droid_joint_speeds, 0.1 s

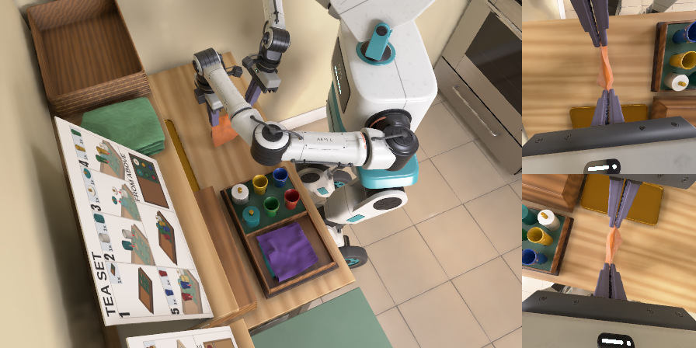R joints 106 38 -102 131 77 -72 72, 398 -80 160, 34 16 -93, 42 -91 0, 3. L joints 96 2 -92 67 -84 91 90, 505 -30 158, 0 0 -100, -42 91 0, 3. Torso joints 295. Base. Camera 437 776 1230, -6 -49 -87, -100 7 3

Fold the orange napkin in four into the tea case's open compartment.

[0.13, 0.09, 0.18, -0.03, 0.31, 0.00, -0.47, 0.98, 0.14, 0.18, 0.08, 0.26, 0.08, 0.09, 0.42, 0.96, 0.000, 0.000, 0.000, 0.00]
